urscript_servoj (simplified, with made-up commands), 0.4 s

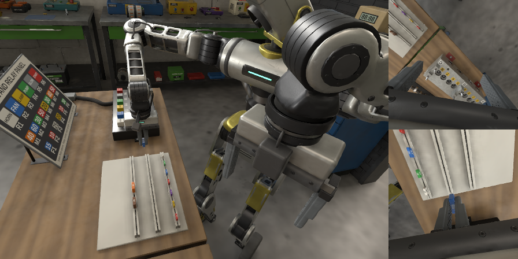R joints 99 71 -121 126 -101 70 0, 329 -285 79, 0 1 -100, 83 -55 0, 8. L joints 121 38 -99 85 -66 102 -132, 464 192 368, 0 0 -100, 0 100 0, 110. Torso joints 429. Base. Camera 695 229 634, -62 -48 -62, -65 75 8
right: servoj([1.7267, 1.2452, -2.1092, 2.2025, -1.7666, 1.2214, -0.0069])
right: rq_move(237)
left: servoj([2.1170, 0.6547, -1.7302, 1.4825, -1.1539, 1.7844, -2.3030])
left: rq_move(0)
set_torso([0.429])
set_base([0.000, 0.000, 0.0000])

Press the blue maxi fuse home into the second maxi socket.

right: servoj([1.7416, 1.6999, -2.0975, 2.2260, -1.8102, 1.3064, -0.4209])
right: rq_move(255)
set_base([0.000, 0.000, 0.0002])
